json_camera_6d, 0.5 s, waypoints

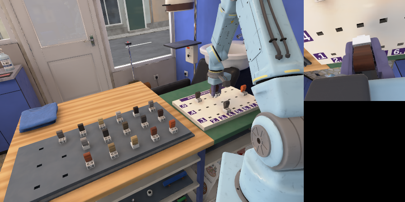R 300 -37 851, 10 87 48, 91 -27 31, 25. Base. Camera 495, -10 -87 -48
{"arm": {"position": [0.300, -0.037, 0.851], "rotation": [-0.402, -0.402, 0.823, 0.910, -0.273, 0.311], "gripper": 0.025}, "base": [0.000, 0.000, 0.000]}

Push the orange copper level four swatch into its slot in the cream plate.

{"arm": {"position": [0.305, 0.005, 0.875], "rotation": [-0.402, -0.403, 0.822, 0.910, -0.274, 0.311], "gripper": 0.000}, "base": [0.000, 0.000, 0.000]}
